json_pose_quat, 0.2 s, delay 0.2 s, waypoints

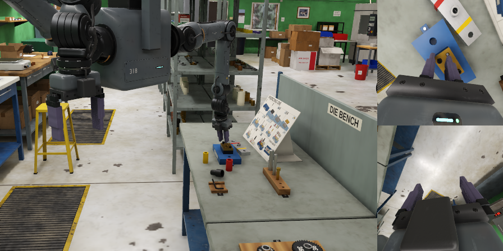R 353 -497 480, 0 0 -100, 0 -100 0, 94. L 31 639 86, 1 27 -96, 100 -2 0, 27. Base. Camera 1008 -969 730, -58 76 -29, 79 61 3
{"right": {"position": [0.353, -0.497, 0.480], "rotation": [0.000, -1.000, 0.000, 0.000], "gripper": 0.094}, "left": {"position": [0.031, 0.639, 0.086], "rotation": [0.096, -0.709, -0.692, -0.099], "gripper": 0.027}, "base": [0.000, 0.000, 0.000]}

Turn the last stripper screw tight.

{"left": {"position": [0.031, 0.638, 0.082], "rotation": [0.045, -0.714, -0.697, -0.045]}}
